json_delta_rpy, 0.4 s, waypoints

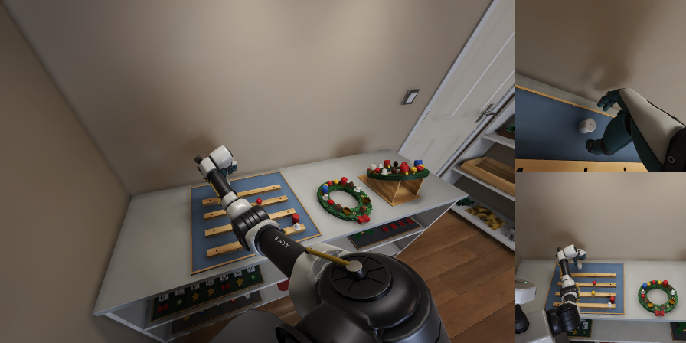R 663 -390 902, 0 0 -100, 76 -65 0, 67, tips 15 6 124, 24 88 125, 6 88 125, -10 40 66, -22 39 59. Base. Camera 72 -61 1473, 58 -53 -63, -66 -75 2

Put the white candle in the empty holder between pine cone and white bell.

{"arm": {"position": {"x": 0.5, "y": -0.6, "z": -19.5}, "rotation": {"roll": 0.0, "pitch": -0.1, "yaw": -0.3}, "grip": 0.44, "thumb": {"thumb_x": 0.0, "thumb_y": 13.0, "thumb_z": 0.0}, "index": {"index_x": 0.0, "index_y": -13.0, "index_z": 0.0}, "middle": {"middle_x": 0.0, "middle_y": -12.0, "middle_z": 0.0}, "ring": {"ring_x": -0.1, "ring_y": -0.9, "ring_z": -0.6}, "little": {"little_x": 0.2, "little_y": 0.0, "little_z": 0.0}}, "base": {"forward": -0.2, "left": -0.1, "turn_left": 0.0}}
